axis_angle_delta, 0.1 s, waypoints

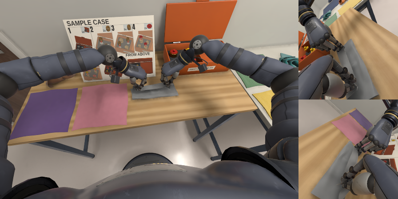R 496 -161 900, 0 0 -100, -5 100 0, 0, tips 14 40 125, 24 48 125, 8 51 126, -10 43 56, -22 42 51. L 493 -11 900, 0 0 -100, -5 100 0, 0, tips 13 -37 125, 25 -45 124, 6 -49 126, -10 -43 56, -22 -41 51. Base. Head -8 58. Camera 119 -10 1375, 52 -7 -85, -14 -99 0

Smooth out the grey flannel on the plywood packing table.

right position: 0.1 -0.1 -0.3; rotation: -0.38 -0.93 0.01 0.2; thumb: 0.5 3.3 -1.5; index: -0.5 -1.4 -0.6; middle: -0.4 -1.4 -0.8; ring: 0.0 0.0 0.0; little: 0.0 0.0 0.0
left position: 0.0 0.1 -0.2; rotation: -0.72 -0.68 -0.16 0.6; thumb: 0.5 -3.1 -1.4; index: -0.7 1.1 -0.5; middle: -0.3 1.5 -1.0; ring: 0.0 0.0 0.0; little: 0.0 0.0 0.0
base: 0.0 0.0 0.1
head: 0.0 -0.6
